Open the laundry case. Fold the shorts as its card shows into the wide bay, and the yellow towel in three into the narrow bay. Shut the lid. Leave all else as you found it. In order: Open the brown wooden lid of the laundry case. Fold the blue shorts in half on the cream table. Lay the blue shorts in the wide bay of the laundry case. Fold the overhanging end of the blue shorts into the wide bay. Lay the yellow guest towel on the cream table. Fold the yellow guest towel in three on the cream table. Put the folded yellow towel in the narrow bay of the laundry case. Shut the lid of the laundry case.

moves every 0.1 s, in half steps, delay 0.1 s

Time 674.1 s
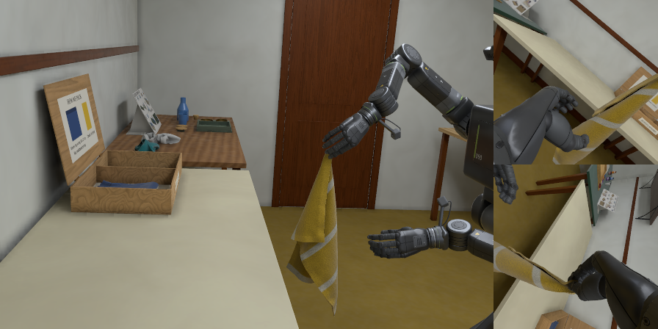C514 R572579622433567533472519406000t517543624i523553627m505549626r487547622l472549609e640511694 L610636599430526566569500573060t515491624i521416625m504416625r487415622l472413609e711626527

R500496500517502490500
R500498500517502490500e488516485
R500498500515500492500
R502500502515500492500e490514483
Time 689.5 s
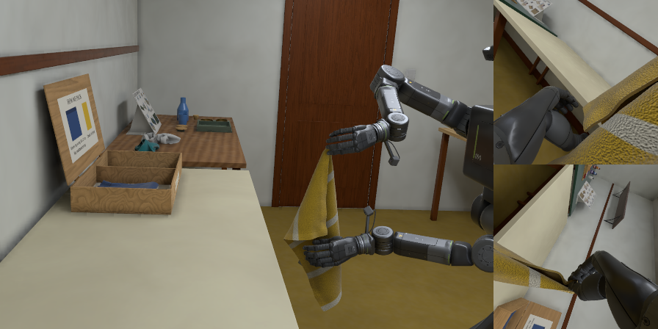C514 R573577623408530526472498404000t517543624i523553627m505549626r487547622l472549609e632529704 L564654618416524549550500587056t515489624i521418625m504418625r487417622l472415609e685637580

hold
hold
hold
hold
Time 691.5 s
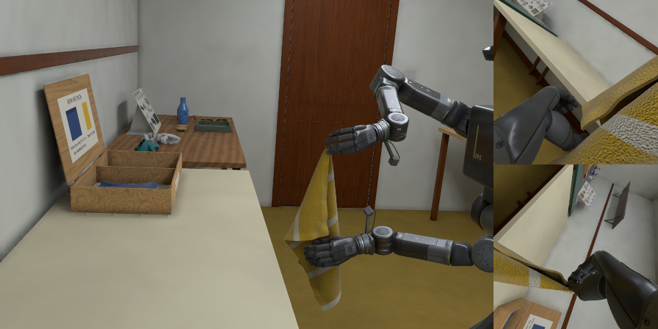C514 R573577623408530526472498404000t517543624i523553627m505549626r487547622l472549609e632529704 L564654618416524549550500587056t515489624i521418625m504418625r487417622l472415609e685637580

hold
hold
hold
hold
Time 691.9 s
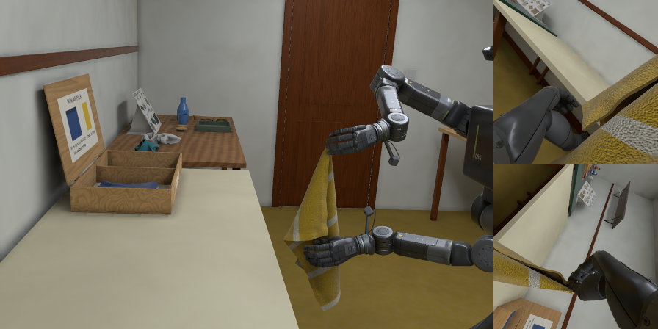C514 R573577623408530526472498404000t517543624i523553627m505549626r487547622l472549609e632529704 L564654618416524549550500587056t515489624i521418625m504418625r487417622l472415609e685637580

hold
hold
hold
hold
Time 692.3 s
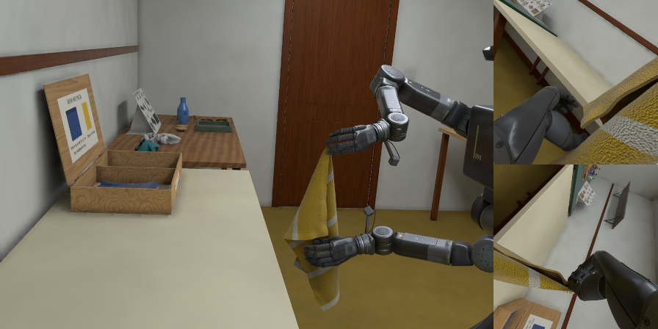C514 R573577623408530526472498404000t517543624i523553627m505549626r487547622l472549609e632529704 L564654618416524549550500587056t515489624i521418625m504418625r487417622l472415609e685637580

hold
hold
hold
hold
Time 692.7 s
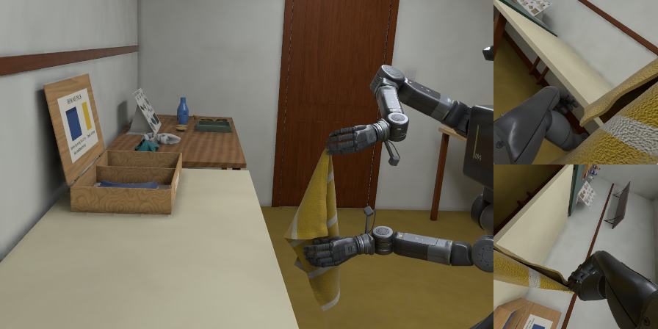C514 R573577623408530526472498404000t517543624i523553627m505549626r487547622l472549609e632529704 L564654618416524549550500587056t515489624i521418625m504418625r487417622l472415609e685637580

hold
hold
hold
hold
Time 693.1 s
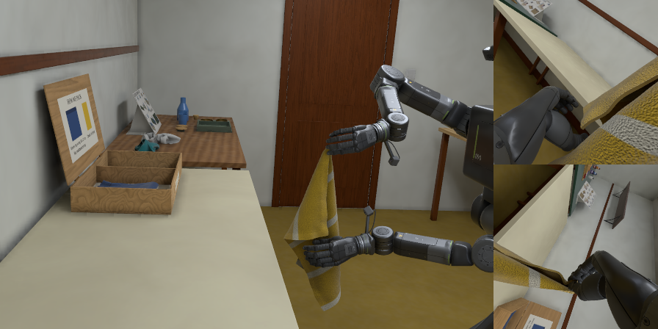C514 R573577623408530526472498404000t517543624i523553627m505549626r487547622l472549609e632529704 L564654618416524549550500587056t515489624i521418625m504418625r487417622l472415609e685637580

hold
hold
hold
hold
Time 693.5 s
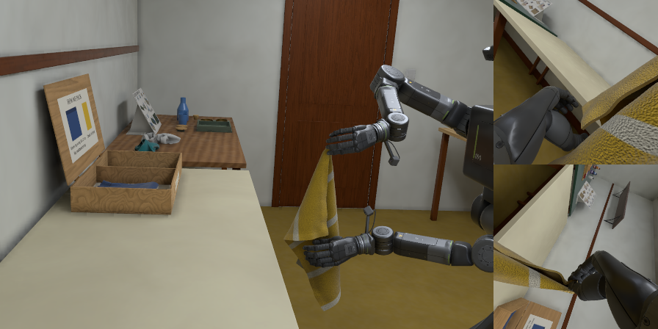C514 R573577623408530526472498404000t517543624i523553627m505549626r487547622l472549609e632529704 L564654618416524549550500587056t515489624i521418625m504418625r487417622l472415609e685637580

hold
hold
hold
hold
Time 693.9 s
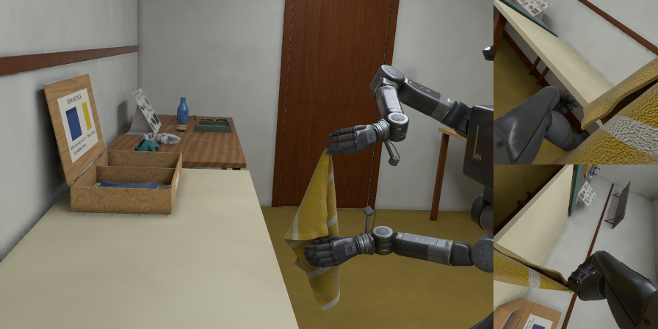C514 R573577623408530526472498404000t517543624i523553627m505549626r487547622l472549609e632529704 L564654618416524549550500587056t515489624i521418625m504418625r487417622l472415609e685637580

hold
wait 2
Le485494480
Le473490461
Le466486456
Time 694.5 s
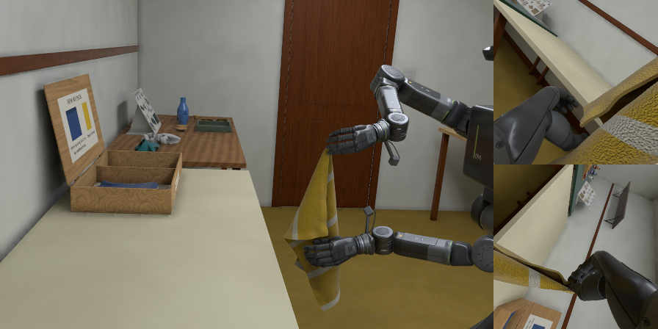C514 R573577623408530526472498404000t517543624i523553627m505549626r487547622l472549609e632529704 L564654618416524549550500587056t515489624i521418625m504418625r487417622l472415609e682636576

Le466484460
Le465480462
L504496499500498500500e472484470
L508496503501496504500e491496493
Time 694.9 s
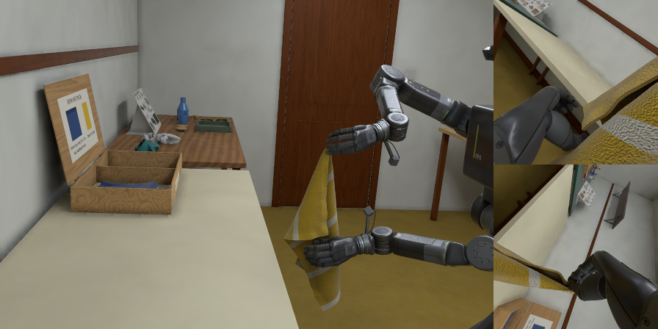C514 R573577622408530526472498404000t517543624i523553627m505549626r487547622l472549609e632529704 L563654618416524548550500587056t515489624i521418625m504418625r487417622l472415609e676633569

L513494508503496506500e514510516
L515494510503496506500e531518534
L515492508503494508500e539520547
L517492508503492508500e546520558
